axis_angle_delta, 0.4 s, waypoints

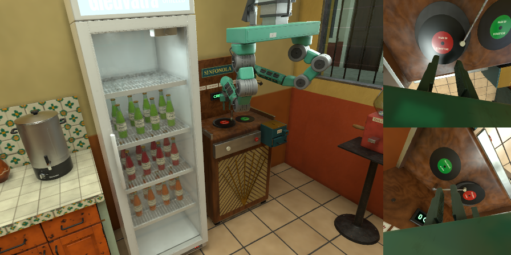R 357 -111 1156, 25 -6 -97, -85 46 -25, 16. L 397 86 1069, 10 -6 -99, -44 -90 1, 36. Base. Camera -1192 1178 1760, 83 -39 -40, -45 -89 -7

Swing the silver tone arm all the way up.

right position: -5.0 -3.6 -3.6; rotation: -0.17 -0.17 0.97 26.1
left position: 1.0 -5.8 -8.5; rotation: -0.10 -0.29 -0.95 10.9
base: 0.0 0.0 0.0
